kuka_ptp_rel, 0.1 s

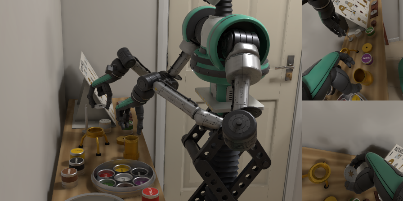R joints 30 10 -41 111 -10 -113 62, 458 -72 152, 0 0 -100, 87 -49 0, 43, tips 16 17 124, 24 76 125, 6 75 125, -10 43 56, -22 42 51. L joints 10 47 -25 132 54 -72 -7, 351 111 122, 0 0 -100, -57 82 0, 60, tips 15 -9 124, 24 -84 126, 6 -84 125, -10 -40 66, -22 -39 60. Torso joints 366. Base. Camera 461 1424 633, -13 -95 -30, -99 13 2

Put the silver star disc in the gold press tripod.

R: PTP_REL {A1 1.12, A2 -2.88, A3 -1.36, A4 -4.25, A5 -1.10, A6 1.21, A7 1.33}
R: GRIP(28.3)
L: GRIP(60.0)
